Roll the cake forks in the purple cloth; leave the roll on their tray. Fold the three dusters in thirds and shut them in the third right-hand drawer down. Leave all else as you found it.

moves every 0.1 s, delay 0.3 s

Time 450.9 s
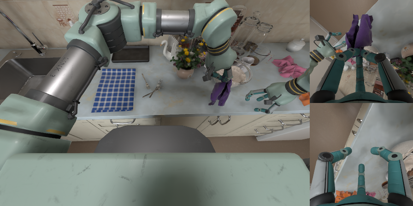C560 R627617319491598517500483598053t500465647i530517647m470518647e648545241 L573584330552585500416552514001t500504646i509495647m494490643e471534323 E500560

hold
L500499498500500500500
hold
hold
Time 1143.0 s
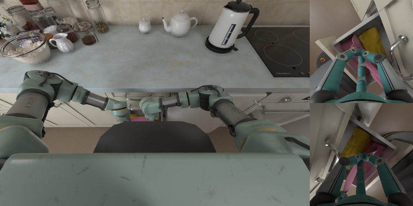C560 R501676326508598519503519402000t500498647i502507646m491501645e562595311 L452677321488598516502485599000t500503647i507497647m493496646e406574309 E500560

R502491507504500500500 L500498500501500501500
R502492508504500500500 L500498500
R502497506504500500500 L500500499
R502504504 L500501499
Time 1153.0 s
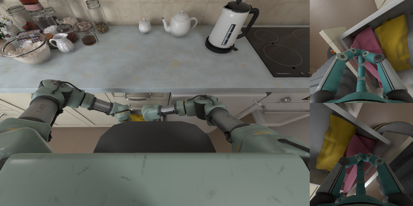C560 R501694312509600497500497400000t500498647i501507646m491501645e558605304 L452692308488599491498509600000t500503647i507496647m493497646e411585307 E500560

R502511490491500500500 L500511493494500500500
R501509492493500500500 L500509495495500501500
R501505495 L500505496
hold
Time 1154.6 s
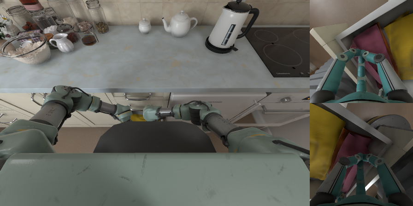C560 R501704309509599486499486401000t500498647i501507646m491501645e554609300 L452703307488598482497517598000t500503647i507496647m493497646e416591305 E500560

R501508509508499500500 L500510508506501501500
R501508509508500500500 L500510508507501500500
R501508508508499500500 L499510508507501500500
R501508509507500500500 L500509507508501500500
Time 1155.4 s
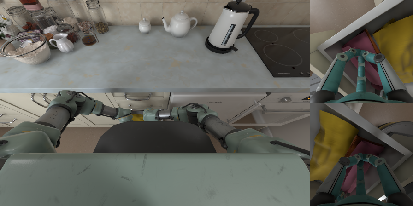C560 R501711317509600502501502400000t500498647i501507646m491501645e551611297 L453710313488599498499502600000t500503647i507496647m493497646e418596303 E500560

R501506505505500500500 L499506505505501500500
L500504502503500500500
hold
L500500499
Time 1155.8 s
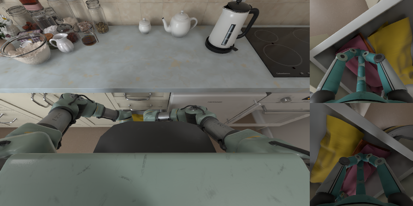C560 R501713319509599509501509400000t500498647i501507646m491501645e550612296 L452713316488599505500495600000t500503647i507496647m493497646e418598301 E500560

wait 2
R502501501501500500500 L500502500501501501500
R502503503502499500500 L500504502503501501500
R502504505503499500500 L500506502503501501500
R502504505503499500500 L500505502503501501500
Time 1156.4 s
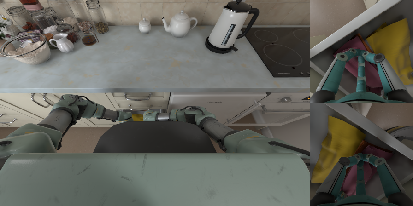C560 R501714319509599510501510401000t500498647i501507646m491501645e549613295 L452713316488599506500494600000t500503647i507496647m493497646e418599301 E500560

R502503503 L500503501502501501500
R502501501
R502500500 L499500499
hold
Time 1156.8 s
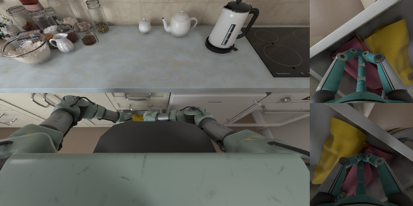C560 R501715321508599513502513401000t500498647i501507646m491501645e548613295 L453715318488599510501490600000t500503647i507496647m493497646e420601300 E500560

hold
Rt500530476i468477465m533485469 Lt500471477i464520465m535520466
R503499499501501499500t500511489i486488484m517494486 L498500499t500490490i482510484m518510484
Rt500484500i510502498m496506499 L498500499500500501500t500513499i505497498m495496498
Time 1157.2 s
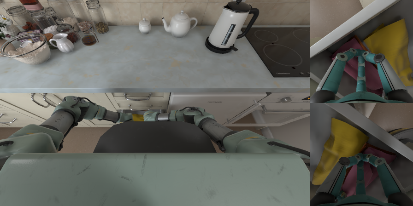C560 R501715322508599514502514401000t500498647i501507646m491501645e548613295 L453715318487599511501489599000t500503647i507496647m493497646e420601300 E500560

R503500499t500478501i519507501m487511502 L498500499t500521500i515491500m486491500
R503500499500500499500t500479501i520507503m486512504 L499500499500500502500i516489501m484488502
Rt500489500i514505503m490508503 L500500499m487492502
R502499499500500499500i506501501m496503501 Li505497501m495497501
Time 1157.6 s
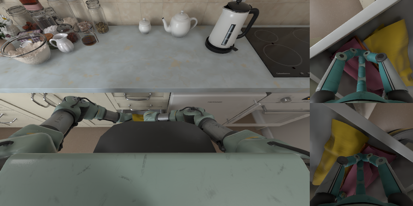C560 R502715322509598515502514401002t500491646i505507643m490502643e548613295 L452715318487599511501489599003t500509645i509496645m491496644e420601300 E500560

R502499499500500499500 L499499499500500501500
R502499499 Li499500500
R502499499500500499500 L499499500500500501500
hold
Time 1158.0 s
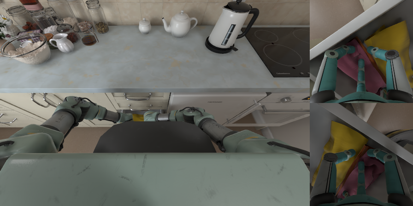C560 R503716322511598514502514401034t500475646i521512647m478512647e548613294 L452716318486598510501490599035t500525646i523487647m477487646e420601300 E500560

R502499500500500499500 L500499500500500501500
hold
hold
hold
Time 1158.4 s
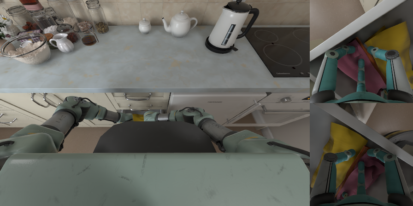C560 R503716322512598514502514401034t500475646i522512647m478512647e548613294 L451716318485598510501490599035t500525646i522487646m478487647e421601300 E500560

R501498499
hold
L502498500
L503498501
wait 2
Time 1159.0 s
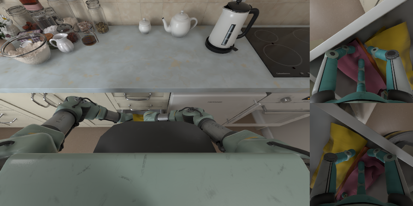C560 R503716322512598514502514401034t500475646i521512647m478512647e547613294 L451716318484598510501490599035t500525646i522487646m478487647e421601300 E500560

hold
R501496499 L500496499
R501493499 L500493498
R501488499 L500488498
R500484498 L500485498m501500500e494489507
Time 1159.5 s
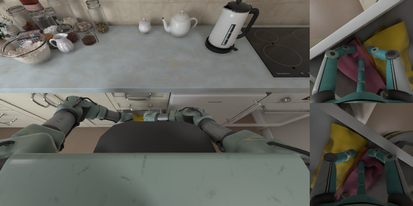C560 R504715322512598514502514401034t500475646i521512647m478512647e548613294 L452716318484598510501490599035t500525646i522487646m478487647e421601300 E500560

R500482497 L500483497500500499500e493488507
R500482496499500501500 L500482497
R500483494498500502500 L499482496499500498500
R501483494498500503500 L500482497499500498500
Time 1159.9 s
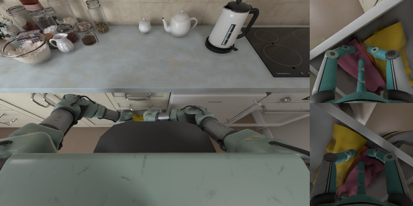C560 R503711322512598514502514401034t500475646i522512647m478512647e551612297 L452711318485598510501490599035t500525646i522487646m478487647e419598302 E500560

R501483494 L500483497499500497500
R501483495498500502500 L501483496499500497500
R500483494498500502500 L501483496499500497500
R500483494498500502500 L500482496499500498500
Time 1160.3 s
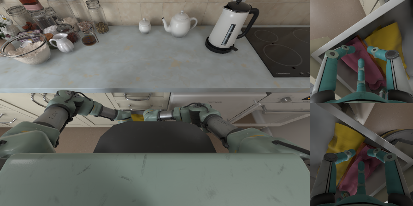C560 R503706320509599513502513401034t500475646i522512647m478512647e556610299 L452706317487599509501491600034t500525646i522487646m479487647e415594303 E500560

R500483494499500502500 L501482497499500498500
R500483494498500502500 L500483497499500498500
R501486495 L501486497499499498500
R501489496499500502500 L500489497499500498500
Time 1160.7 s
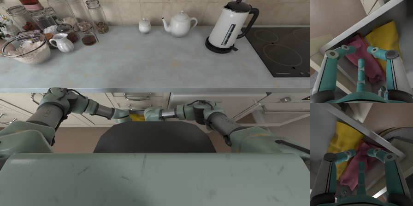C560 R503700318507599511502510401034t500475646i522512647m478512647e560608301 L452700316490599508501492600034t500525646i522487646m479487647e411590304 E500560

L501492498
R500496499
L501498499
hold
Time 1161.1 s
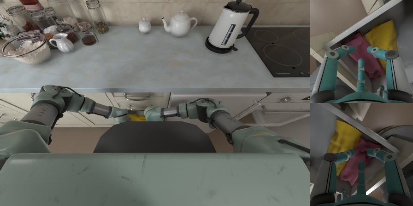C560 R503696317505599509501509400034t500475646i522512647m478512647e562606302 L452696315493599507500493600034t500525646i522487646m479487647e408587304 E500560

hold
hold
hold
R502499499
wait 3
R502494499499501500500t500504500i496498500m504498500 L500489499499500499500
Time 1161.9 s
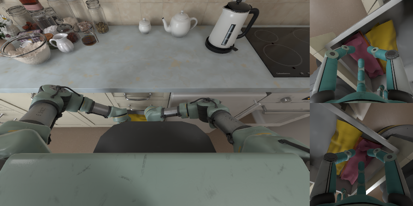C560 R503696317505599509501509400034t500475646i522512647m478512647e563606302 L452696315493599507500493600034t500525646i522487646m479487647e408587304 E500560

R502488499497503501500t500505500i495497500m505497500 L500478498e492484505
R502480499495505503500 L499461498498499498500e485472507
R502475498494506504500t500505500i495497500m505497500 L498451497497499497500e481464507
R502474498494507504500t500505500i495497500m505497500 L497443497496499496500
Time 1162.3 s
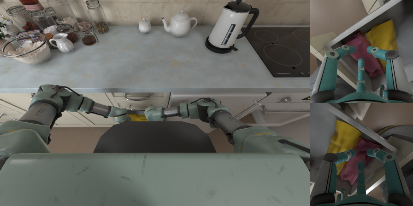C560 R504695317505600508500508400028t500478646i519511647m481511647e563606303 L452694315494600506500494600034t500525646i522487646m479487647e406585304 E500560

R502476498495508503500t500505500i495497500m505497500 L497442497496500496500
R502482497497509502500t500505500i495497499m505497499 L498442497496500497500
R502487497499510501500t500505500i495497499m505497499 L497442497497500498500
R503490496500511500500t500505500i495497500m505497500 L497441497e483457499
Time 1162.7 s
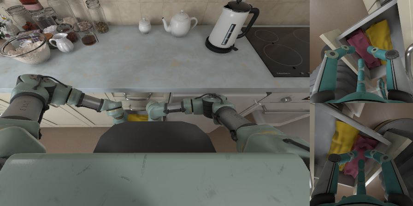C560 R504686316501600500491500400014t500484646i513507647m487507647e568602306 L451673314498600502499498600034t500525646i522487646m479487647e399572305 E500560

R503491497500511500500t500505500m504498500 L496441497e486458498
R503491496500511500500t500505500i496498500m504498500 L495442498e485457496
R503492497500511500500t500505500i495497500m505497500 L495443497e486459494
R503491496500511500500t500503500i497499500m502499500 L495442498
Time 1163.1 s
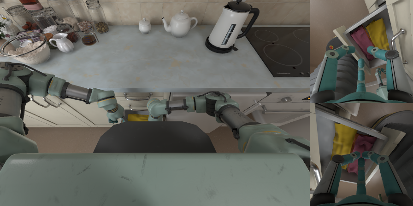C560 R505683315500600500478500402002t500491647i508504647m492504647e570600306 L450653314500600501499499600034t500525646i522487646m479487647e392558305 E500560

R503491497500511500500t500504498i494496497m506497497 L496442497
R504491496500511500500t500506497i493496496m507496496 L495442497
R504493496500511500500 L494442497
R505494495500511500500t500505498 L493442497
